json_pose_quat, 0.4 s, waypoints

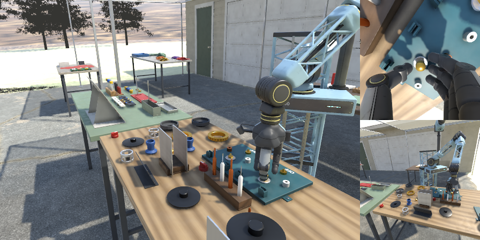R 648 -121 915, 0 0 -100, -100 7 0, 36, tips 0 -29 176, 30 26 177, 0 30 178, -30 26 178. Base. Camera 1430 -121 1362, -88 -34 -33, -36 93 -3
{"arm": {"position": [0.648, -0.121, 0.915], "rotation": [0.002, 0.681, -0.732, 0.000], "gripper": 0.036, "thumb": [0.000, -0.029, 0.176], "index": [0.030, 0.026, 0.177], "middle": [0.000, 0.030, 0.178], "ring": [-0.030, 0.026, 0.178]}, "base": [0.000, 0.000, 0.000]}

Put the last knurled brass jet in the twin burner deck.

{"arm": {"position": [0.619, -0.216, 1.017], "rotation": [0.000, 0.764, -0.645, 0.003], "gripper": 0.038, "thumb": [0.000, -0.032, 0.176], "index": [0.030, 0.029, 0.178], "middle": [0.000, 0.029, 0.178], "ring": [-0.030, 0.029, 0.178]}}
